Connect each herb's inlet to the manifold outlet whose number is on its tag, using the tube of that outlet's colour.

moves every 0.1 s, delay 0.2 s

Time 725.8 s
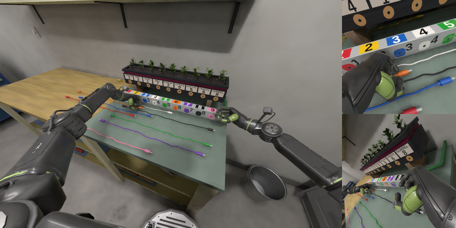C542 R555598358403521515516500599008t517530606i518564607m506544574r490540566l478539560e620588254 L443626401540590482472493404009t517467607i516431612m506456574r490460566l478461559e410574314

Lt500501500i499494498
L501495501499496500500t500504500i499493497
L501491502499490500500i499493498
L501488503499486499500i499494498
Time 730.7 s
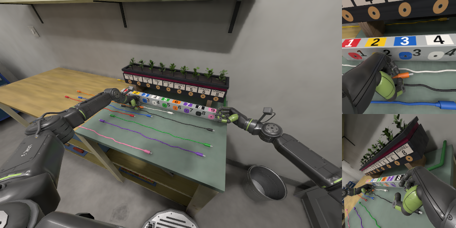C542 R555598357403521515516500599008t517530606i518564607m506544574r490540566l478539560e620588253 L445628403546589495504492400002t518467606i519443607m506456572r490460564l479460557e403574308

L501499498t501490495i502510495m501500497l500500498
L501491498t501489494i502511494m500500497r500500497l500500498
L501479498i502512494m500500497l500500498
L501469498498495499500t500491495i501510495m500500497r500500497l500499498
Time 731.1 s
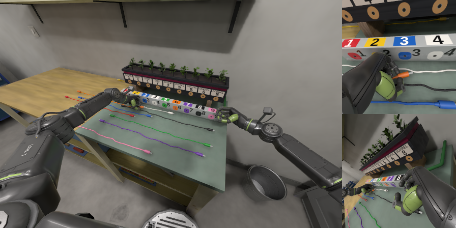C542 R555598357403521515516500599008t517530606i518564607m506544574r490540566l478539560e620588253 L445628402546589494504492400002t518466606i520443608m507456568r491460561l479460555e402573308

L501466497496488497500t500493496i500507496m500500497r499499497l500499498
L506467493494485496500t500493497
L511473487493484496500t500495498i500506497m500499498l500499499
L518481482494483496500r500499499l500499499
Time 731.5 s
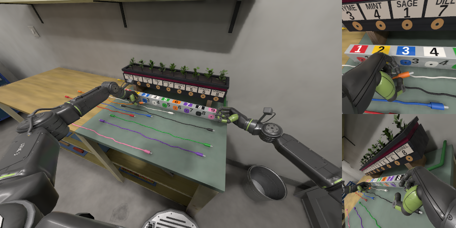C542 R555598357403521515516500599008t517530606i518564607m506544574r490540566l478539560e620588253 L446615402549587496515487402001t518466606i519443608m507456564r490459558l479460552e399567307

L522490478494483496500t500494497m500499499
L525496478493484496500t500495497r500499499e500494501
L527498480493483496500r500499499e504494504
L529499482493483496500r500498499
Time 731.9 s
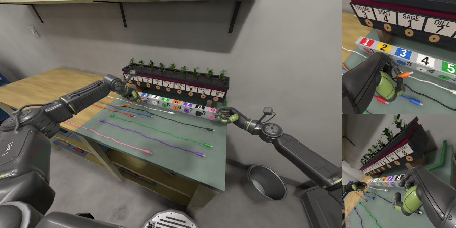C542 R555598357403521515516500599008t517530606i518564607m506544574r490540566l478539560e620588253 L454609394554584501537477410002t518466607i519443608m507455563r490458557l478458551e397563306

L530500483493483496500
L530499484494483495500
L530499486494484495500
L530500487493484496500
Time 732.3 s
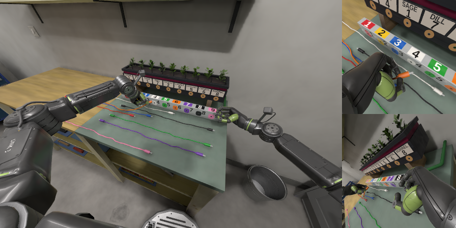C542 R555598357403521515516500599008t517530606i518564607m506544574r490540566l478539560e620588253 L467609387558581507557465426002t518466607i519443608m506455563r490457556l478458551e401563309

L532500487493483496500
L532500487493483496500e524499513
L531501488493484496500
L531503490494484496500
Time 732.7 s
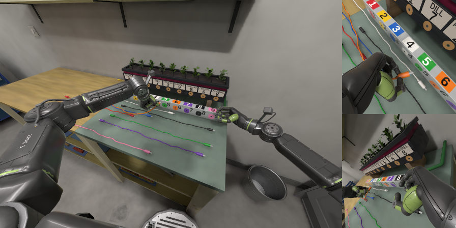C542 R555598357403521515516500599008t517530606i518564607m506544574r490540566l478539560e620588253 L481609382561578514571455446002t518466607i519443608m506455563r490457556l478458551e410563315

L531507491494483496500
L528512494494484496500
L524517499494486496500
L518519503496491497500
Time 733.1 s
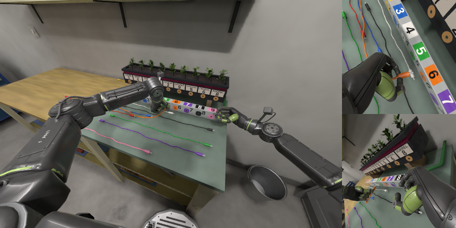C542 R555598357403521515516500599008t517530606i518564607m506544574r490540566l478539560e620588253 L494611378560576522579447470002t518466607i519443608m506455563r490457556l478458551e423566320

L512519505499497499500
L505512503
L501504500
hold
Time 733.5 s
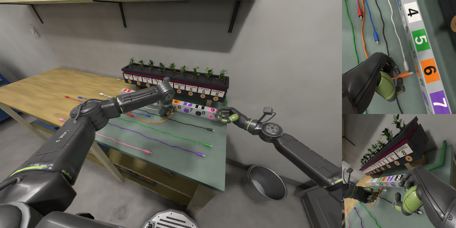C542 R555598357403521515516500599008t517530606i518564607m506544574r490540566l478539560e620588253 L502620380560576525580443481002t518466607i519443608m506455563r490457556l478458551e430570321

hold
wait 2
Lt499495497
L498498500
hold
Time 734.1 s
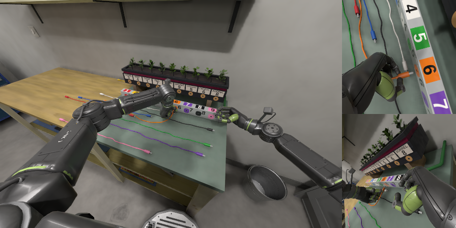C542 R555598357403521515516500599008t517530606i518564607m506544574r490540566l478539560e620588253 L502620380560576525580443480002t518466607i519443608m506455563r490457556l478458551e430570321

hold
hold
L500499503495498502500
L501498506491497503500
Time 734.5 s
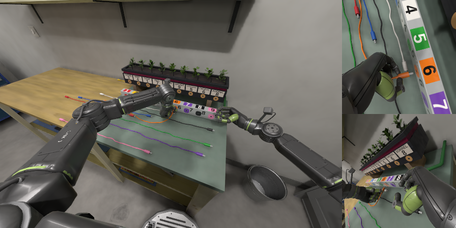C542 R555598357403521515516500599008t517530606i518564607m506544574r490540566l478539560e620588253 L502620380560576525580443480002t517466607i519443608m506455563r490457556l478458551e430570321

L503497506493498502500e517492503
L502498504
L501499503
L500499503
